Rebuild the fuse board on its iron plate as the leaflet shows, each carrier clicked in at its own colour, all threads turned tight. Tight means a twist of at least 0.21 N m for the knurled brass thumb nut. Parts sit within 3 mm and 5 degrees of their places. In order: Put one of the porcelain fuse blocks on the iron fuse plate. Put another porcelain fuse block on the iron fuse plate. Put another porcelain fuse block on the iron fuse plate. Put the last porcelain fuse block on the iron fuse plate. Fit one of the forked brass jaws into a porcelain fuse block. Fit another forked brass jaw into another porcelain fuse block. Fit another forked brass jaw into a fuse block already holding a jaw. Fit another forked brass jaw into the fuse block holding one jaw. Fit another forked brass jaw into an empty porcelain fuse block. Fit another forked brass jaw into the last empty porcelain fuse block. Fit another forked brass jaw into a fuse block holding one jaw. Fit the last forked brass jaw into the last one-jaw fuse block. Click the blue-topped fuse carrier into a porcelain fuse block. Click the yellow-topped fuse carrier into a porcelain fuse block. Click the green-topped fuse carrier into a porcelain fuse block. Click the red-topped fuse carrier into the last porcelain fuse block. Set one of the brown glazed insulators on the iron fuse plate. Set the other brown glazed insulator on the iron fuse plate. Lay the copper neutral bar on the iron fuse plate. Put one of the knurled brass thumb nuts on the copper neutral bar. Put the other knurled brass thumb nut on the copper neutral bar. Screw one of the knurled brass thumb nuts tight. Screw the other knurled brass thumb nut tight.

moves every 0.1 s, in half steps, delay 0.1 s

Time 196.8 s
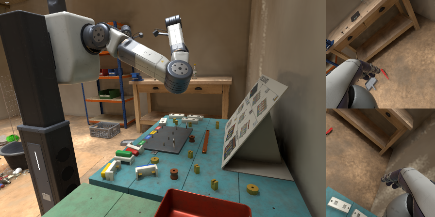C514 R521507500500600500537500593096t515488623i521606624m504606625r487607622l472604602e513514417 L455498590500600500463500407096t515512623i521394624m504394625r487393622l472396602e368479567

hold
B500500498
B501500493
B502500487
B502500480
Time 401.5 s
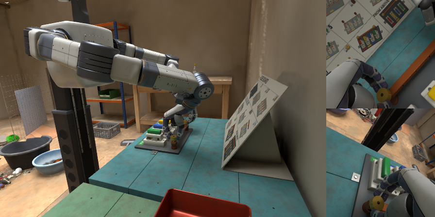C514 R507570409499600499446501584019t514529624i524564625m506563624r490540561l479540555e454499366 L526570455500600501435499576019t516471624i524437625m506436625r490460561l479460555e513499552

R498500500502624498500r500500497l500500498 L500500500498576502500
R498500500502620498500e411492423 L500498500500570502500i498508498r500499497l500500498
R500500500502612498500 L500498500500566500500
R500500500502594498500r499501498l500501498 L502500500498562500500
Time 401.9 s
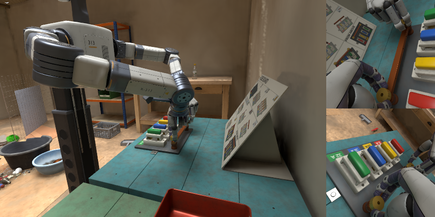C514 R507570409499600499517501599019t514529624i524563625m506563624r491540558l479540553e437498351 L525570455500600501473499596020t516471624i524437625m506436625r490459558l479460553e514489554

R498500502502578498500e459470468 L502500500498558500500m500508497r500499498l500499498
R500500502500566500500 L504500498500558500500e504508488
R500500502500556500500r500501499l500501499 L504500498500560500500
R500500500500552500500 L502500500500568500500t499482494r499499499l500499500
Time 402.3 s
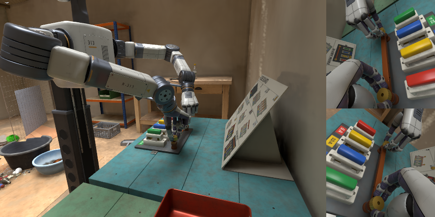C514 R507570409499600500561501579019t514529624i524563625m506563624r490541557l478541551e432491346 L526570455500600501515499599020t517471624i524437625m506437625r490458556l478459551e515489551

R500500500500552500500 L502500498500580500500
R500500500500554500500t505518495r500502499 L502500498500592500500
R500500502500554500500 L502500498500602500500t497482495i499509497r500499500
R500500502502558500500 L500500498500610500500e514518405
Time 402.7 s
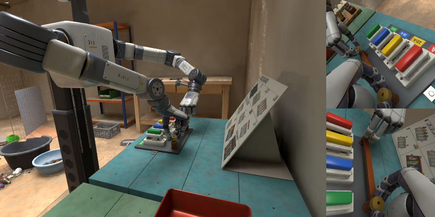C514 R507570409500600500586501551019t514529624i524563625m506563625r490543556l478541551e430490345 L526570455501600500570499572019t517471624i524437626m506437625r490457556l478458551e517496542

R500500502502562500500 L500500498502614500500
R500500500500570500500 L500500498502616500500e508500388
R500500502498580500500 L500500498502618502500
R500500502500592500500 L500500498502616500500e498486394
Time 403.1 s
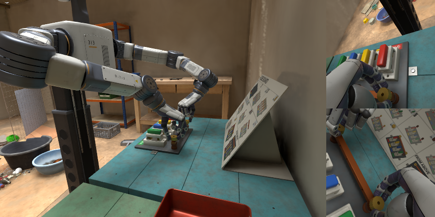C514 R507570409500600500600500505019t514529624i524563625m506563625r490543555l478541551e429499347 L526570455500600499600500500019t516471624i525437625m506436625r490457556l478458551e518497521

R500500502500606500500 L500500498502616500500e494478404
R500500502500614500500 L498500498502614500500
R502500502498610502500e567548567 L498500498502604500500
R500500502498584502500 L498500498502580500500
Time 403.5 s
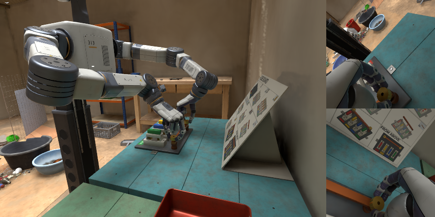C514 R507570409500600501571501430019t514529624i524563625m506563625r490543555l478541551e439510357 L526570455499600499566499425019t516470624i525436625m506436625r490457556l478458551e517493506

R500500502498546502500 L498500498502544498500
hold
hold
Rt504515496i499493498m500494498 L498500498502500500500t498487496i498508498m500507498
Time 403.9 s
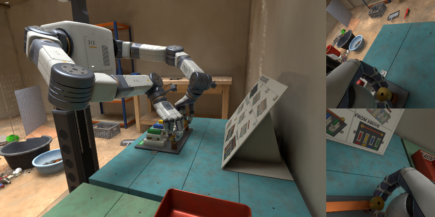C514 R507570409500600501562500422019t514529624i524563625m506563625r490543555l478541551e442513361 L526570455500600499557499417019t516470624i525436625m506436625r490457556l478458551e517492504

R500500502498494502500t502506499i499497500m500498500 L498500498502494500500t499495499i499503499m500503499
R500500500500464500500t500499500i500501500m500501500 L498500498502464500500t500501500i500499500m500499500e500504508
R500500500500430500500t500497500i500503500m500503500 L498500500500430500500t500503500i500497500m500497500
R500500500500406502500t500497500i500503500m500503500e450456444 L498500500500402500500t500504500i500497500m500497500
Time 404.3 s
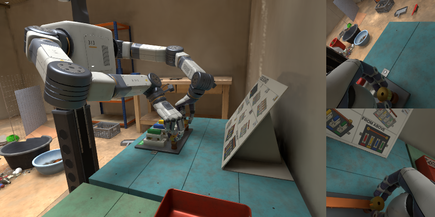C514 R507570409501600500579500439024t514526624i524565625m506565625r490543555l478541551e439510357 L526570455500600499575500433024t515472624i525434626m506433625r490457556l478458551e517493506

R500500500500398502500 L500502502500390500500
R498500500500400500500i500501500 L502500502500384500500e509510582
R498500500500410500500i500501500r500499502l500499501 L500500504500384500500i500498500r500500501l500500501
R498500498500418500500t501500500i500501500m500501500r500498504l500500503e479450475 L500498502500384500500i500499500r500500503l500500502e502500604
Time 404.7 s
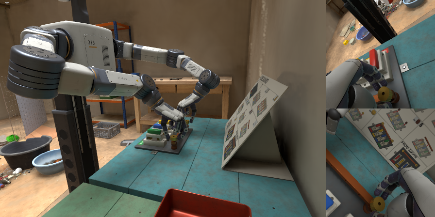C514 R507570409500600500600500503027t514525624i524567626m506567625r490543556l478541551e429501347 L526570455501600500600499507028t516475624i525432626m506432626r490457556l478458551e519496521

R500502498502424502500i500501500r500499503l500499503 L500500504500384502500i499499500r500502506l501502505
R500500498502430502500i500501500m501501500r500498506l501499505 L500500502498386502500r500501504l500502503e490492606
R500500498502434500500m501501500r500499505l500499503 L500500502498392500500l501502505
R502498496502438500500r500500504l500500503 L498500502498406500500r500502504l501502503
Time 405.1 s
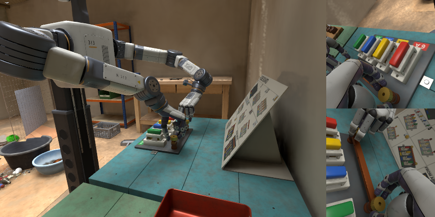C514 R507570409499600500586501552028t514525624i524568626m506568625r490540562l478540556e430490345 L526570455500600501564499577029t516475624i524431626m506432626r490458561l478460556e517494542

R502500496500442500500r500500502l500500502 L496500502498422500500t499500500l501501503e490474554
R502500498500440500500r500500502e506518506 L498500502500432500500r500501503l500500502
R500502500500436500500l501500501 L500498500500440500500
R498500500502428500500r500500502l501500501 L498500500500446500500
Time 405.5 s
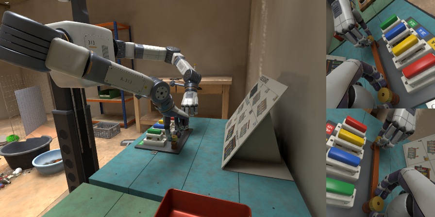C514 R507570409499600499557501582029t514525624i524568626m506569625r490541565l478540558e432491347 L526570455500600501519499598029t515475624i524431626m506432626r490460565l478461559e516488550

R500498500502418500500 L498500500500450498500r500500501
R500500502500408500500l500499501 L498500502500452500500
R502500502500398500500 L498500500500454500500
R502500502500390500500e579514565 L500500500500452500500
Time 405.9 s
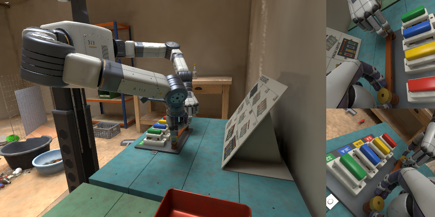C514 R507570409500600500487500599029t514525624i524568626m507569625r490541566l479539559e441499354 L525570455500600501481499598029t515475624i524431626m506431626r490460566l478461560e516483551

R500500500500386500500 L500500500500450500500
R500500500498386500500e583490579 L502500500500446500500
R500500500498384500500e577480581 L502500500500438500500
R502500500498384500500 L502500500498430500500
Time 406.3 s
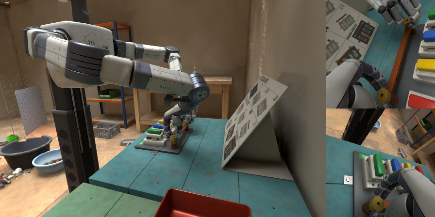C514 R507570409500600501425500567029t515525624i524568626m507569625r490541566l479539559e456498369 L526570455499600501449499586029t515475624i524431626m506431626r490460566l478461560e514492553

R502500498498384500500e555482572 L500500500498418498500e499546476
R500500498496390500500 L500500498500408498500
R502500496496398498500 L498500496500396500500
R500500498498426500500e517482527 L498500498502394500500e509546416
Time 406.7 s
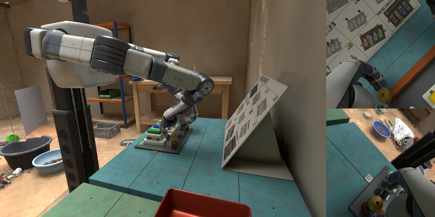C514 R507570409500600501400500495029t515525624i524568626m507569625r490541566l479539559e465495380 L526570455499600500407500538029t515475624i524431626m506431626r490460566l478461560e515502545

R502500498498462500500 L500500498502400500500
L500500498502424500500
L498502500502462500500
R500500500
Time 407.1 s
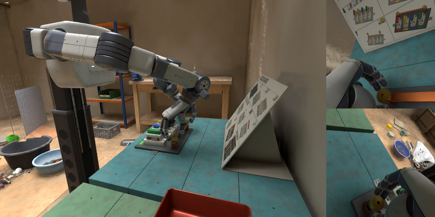C514 R507570409500600501402500479029t515525624i524568626m507569625r490541566l479539559e466493382 L526569455500600500401500486029t515475624i524431626m506431626r490460566l478461560e515508533

hold
hold
Rt500505500i500494500m500495500 Lt500495500i500506500m500505500
R500500498500498500500
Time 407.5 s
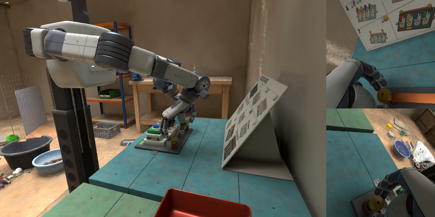C514 R507570409500600500402500479027t515526624i524567626m507568625r490541566l479539559e466493382 L526570455500600500401500486027t515474624i524432626m506433626r490460566l478461560e515508533

Rt500505500i500494500m500495500 Lt500495500i500506500m500506500
R500500500500506500500t501501500i500498500m500499500 L500500500500506500500t501501500i500507500m500501500
R500500500500538500500t501508497i499495498m500497498r500500498l500500499 L500502500500536502500t501495499i499504499m500503499e503478528
R500500500500572500500t502515495i498492497m499494497r500500497l501500497 L500502500500572502500t501487497i499506498m500506497r500500497l501500498
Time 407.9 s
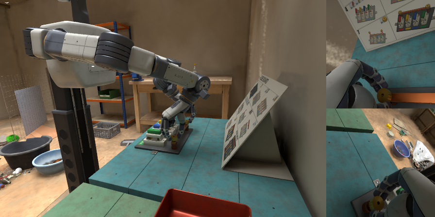C514 R507570409500600500401500488022t515528624i524564626m507565625r490541566l479539559e466494381 L526570455500600500400500495022t515473625i524437626m506435626r490460566l478461560e515507535

R500500500500598500500t502516495i498491497m499493497 L500500500500596500500t501480494i498508496m500509496
R500500500500610500500t502512497i499493498m500495498r500500497l501501497e464516445 L498500500500602500500t501482495m500508497r500500497l501500497e495454580
R500500500500616500500t502513497m500495498r500500497 L498500500498600500500t501481494i499508497m500508497r500500497
R500500500500616500500t502514496i499492497m500495498l500500498e439506422 L500498500498592500500r500500497l501500497
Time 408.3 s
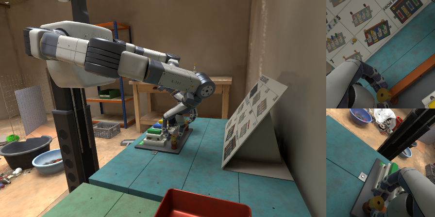C514 R507570409500600499419500559020t514529624i524564625m506564625r490541562l479540556e459497371 L526570455500600501420499560020t515471624i524437625m506436625r490460563l479461557e514498549

R500500500500614500500t502516496m500494498r500500497l500500498 L500500500498582500500r500500497
R500500500502614500500t502518495i498491497m500493497l500500498e421500419 L500500500498576500500r500500497l500500498e502448512
R498498500502614498500r500500497l500501498 L500500500498570500500r500499497l500500498
R498500500502608498500l500501498e423484435 L500500500500564500500
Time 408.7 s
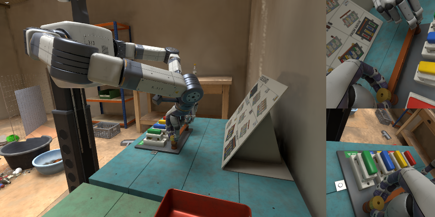C514 R507570409500600499497501600020t514529624i524563625m506564625r491540558l479540553e443497355 L525570455500600501469499595019t515471624i524438625m506436625r490460558l479461553e515488553

R500498500502592500500t503518495r499501498 L502500500500558500500r500499498l500499498
R500498502502574500500 L502500500500552500500e509468478
R500500502500562500500l500501499 L504500498500548500500e500518498
R500498502500556500500r500501499 L502500498500554500500r499499499l500499499e494558506
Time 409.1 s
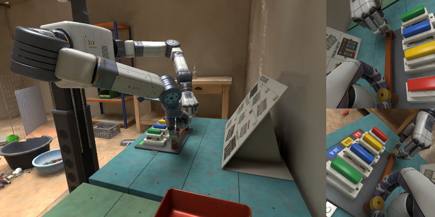C514 R507570409499600500543500590020t513529624i524563625m506564625r490541557l478541552e434493348 L526570455501600501501499600020t516472624i524438625m506437625r490459557l479460552e516482550

R500500502500550500500 L502500500498560500500
R500500500500548500500 L502500500498572502500
R500500500498548500500t505518495r500501499 L502500498500584502500t499481494r500498499l500499500
R500500500498548500500 L502500498500596500500
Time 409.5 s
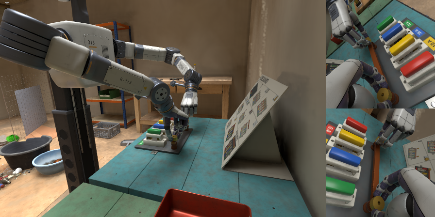C514 R507570409499600500572500570019t513529624i524563625m506564625r490542556l478542551e433486346 L526570455500600501548499588020t517471624i524437625m506437625r490458556l478459551e516493547

R500500502500546500500 L500500498500606500500
R500500502500548500500 L500500498500612500500e514512397
R500500502498550500500 L500500498502616500500
R500500502498556500500 L500500498502620500500
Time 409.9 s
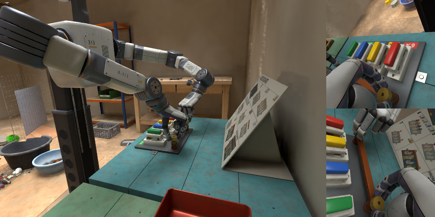C514 R507570409499600501591501541020t513529624i524563625m506564625r490543556l478542551e430489346 L526570455501600499596499529019t517471624i525437625m506436625r490457556l478458551e519496528

R502500500498564498500 L500500498502618500500t497482494e500490388
R502500500498574498500 L500500498502616500500
R502500500498586500500e525548525 L500500498502616500500e492480410
R502500502498600500500 L498500498502610500500
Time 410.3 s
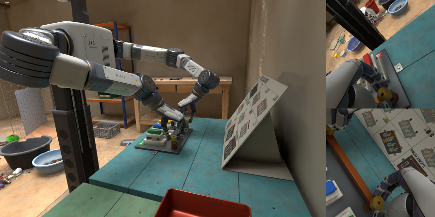C514 R507570409499600501600501491019t514529624i524564625m506564625r490543556l478542551e431499348 L526570455500600499587499450019t516471624i525437625m506436625r490457556l478458551e518494509

R502500502498606500500e558550554 L498500498502594500500
R502500500498604500500 L498500498502560500500
R502498500496592500500e558536560
R502498500496558500500
